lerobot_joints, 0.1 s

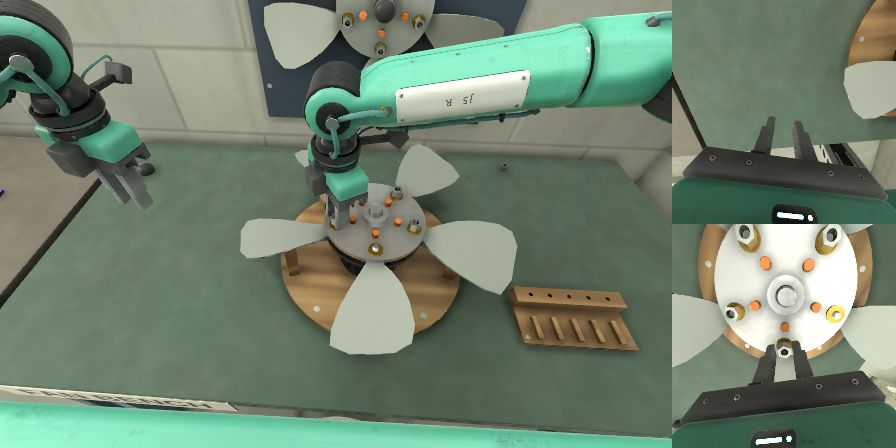R joints 107 16 -102 107 -77 79 149, 484 21 133, 0 -1 -100, -88 -48 0, 24. L joints 101 69 -84 125 -77 101 -140, 443 323 205, 0 0 -100, -29 -96 0, 26. Torso joints 607. Base. Head 3 50. Camera 132 6 532, 64 3 -77, 5 -100 0
{"right_j1.pos": 106.6, "right_j2.pos": 16.1, "right_j3.pos": -102.2, "right_j4.pos": 106.8, "right_j5.pos": -77.0, "right_j6.pos": 78.7, "right_j7.pos": 148.9, "right_grip.pos": 22, "left_j1.pos": 101.3, "left_j2.pos": 69.1, "left_j3.pos": -83.9, "left_j4.pos": 125.1, "left_j5.pos": -77.0, "left_j6.pos": 101.1, "left_j7.pos": -139.6, "left_grip.pos": 24, "t1.pos": 607.3, "forward.pos": 0.0, "left.pos": 0.0, "turn_left.pos": 0.0, "pan.pos": 2.8, "tilt.pos": 49.9}

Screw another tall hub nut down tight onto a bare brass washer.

{"right_j1.pos": 106.5, "right_j2.pos": 16.0, "right_j3.pos": -102.0, "right_j4.pos": 106.8, "right_j5.pos": -77.0, "right_j6.pos": 78.9, "right_j7.pos": 147.0, "right_grip.pos": 28, "left_j1.pos": 101.3, "left_j2.pos": 69.1, "left_j3.pos": -83.9, "left_j4.pos": 125.1, "left_j5.pos": -77.0, "left_j6.pos": 101.1, "left_j7.pos": -139.6, "left_grip.pos": 24, "t1.pos": 607.4, "forward.pos": 0.0, "left.pos": 0.0, "turn_left.pos": 0.0, "pan.pos": 2.6, "tilt.pos": 49.9}
